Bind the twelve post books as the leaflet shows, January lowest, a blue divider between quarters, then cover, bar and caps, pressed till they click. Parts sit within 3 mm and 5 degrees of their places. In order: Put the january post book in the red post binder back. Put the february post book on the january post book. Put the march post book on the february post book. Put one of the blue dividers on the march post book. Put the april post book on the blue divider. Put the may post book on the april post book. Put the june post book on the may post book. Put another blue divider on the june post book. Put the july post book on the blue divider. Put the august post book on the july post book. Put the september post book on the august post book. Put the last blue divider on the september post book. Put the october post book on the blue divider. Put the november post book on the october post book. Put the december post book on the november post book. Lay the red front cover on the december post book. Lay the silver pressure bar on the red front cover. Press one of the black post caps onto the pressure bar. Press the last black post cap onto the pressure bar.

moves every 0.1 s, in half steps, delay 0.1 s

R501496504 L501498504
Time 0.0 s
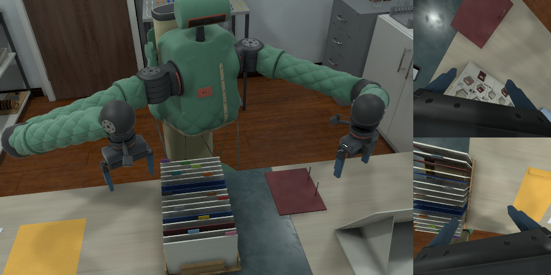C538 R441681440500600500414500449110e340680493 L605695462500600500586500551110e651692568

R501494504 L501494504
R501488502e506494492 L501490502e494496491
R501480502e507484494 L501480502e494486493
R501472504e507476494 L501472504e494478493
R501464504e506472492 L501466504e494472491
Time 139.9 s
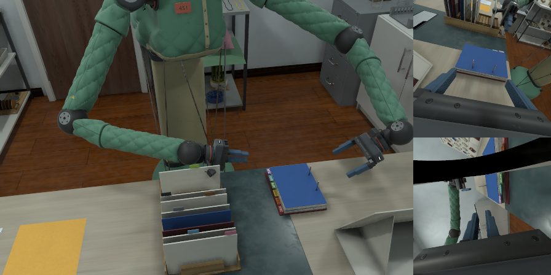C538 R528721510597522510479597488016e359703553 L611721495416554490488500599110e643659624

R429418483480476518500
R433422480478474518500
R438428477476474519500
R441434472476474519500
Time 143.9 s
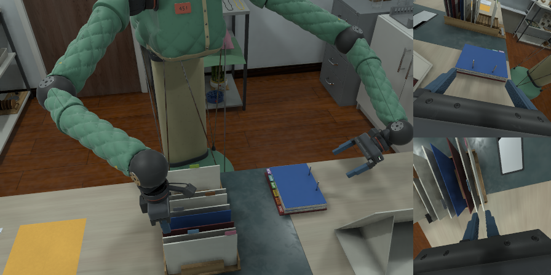C538 R467695409509600502513500401016e376643503 L611721495416554490488500599110e644659624

hold
hold
R499508502498500501496
R499524502
R501544502
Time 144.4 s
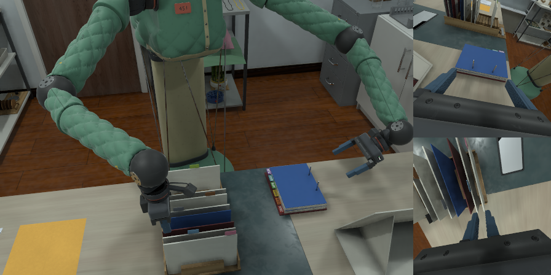C538 R467695409508600501513500401016e376643504 L611721495416554490488500599110e644659624

R503558503500498500500e532520496
R503564505
R503556503
R504548501
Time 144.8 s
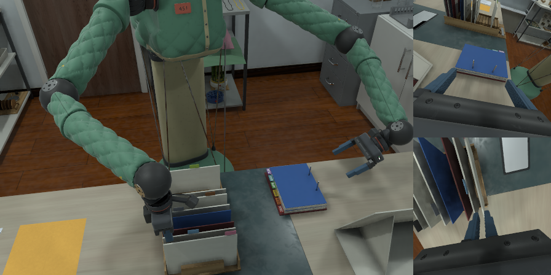C538 R468706409508600501514500401012e378646504 L611721495416554490488500599110e644659624

R505542503
R503532503
R499516502
R499504502
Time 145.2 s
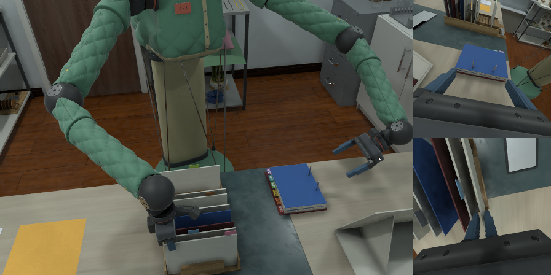C538 R469716409508600501514500401012e380651505 L611721495416554490488500599110e644659624

hold
hold
hold
R498496501500500500488
hold
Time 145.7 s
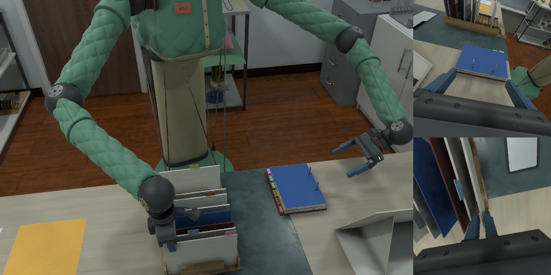C538 R469717409508600501514500401012e380651505 L611721495416554490488500599110e644659624

hold
hold
R499490502
R501480502
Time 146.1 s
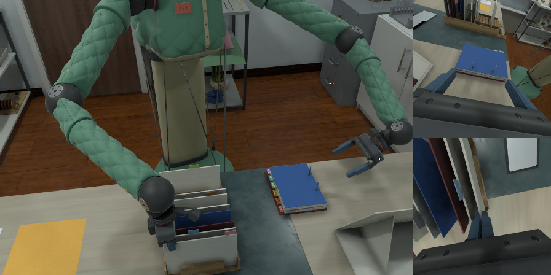C538 R468717409508600501514500401003e380651505 L611721495416554490488500599110e644659624

R500458500
R501432502
R499408502499500498500
R499394502e510462485
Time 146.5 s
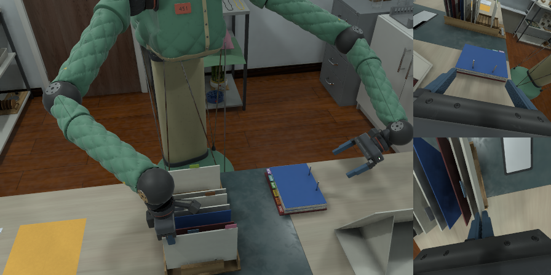C538 R469707409508600501514500401003e379648504 L611721495416554490488500599110e644659624

R499384502e514454482
R501382502
R502386506
R505400513502502499500
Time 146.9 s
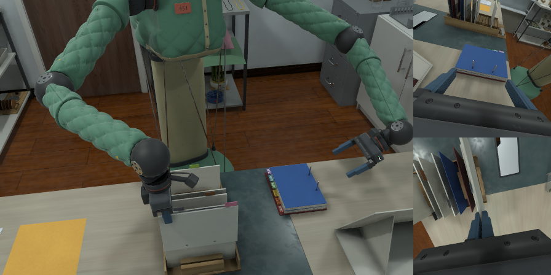C538 R468685409508600501514499401003e376639502 L611721495416554490488500599110e644659624

R514406531505504497500
R526414553509508494500
R539430577512510491500e507492496
R551446592515516488500
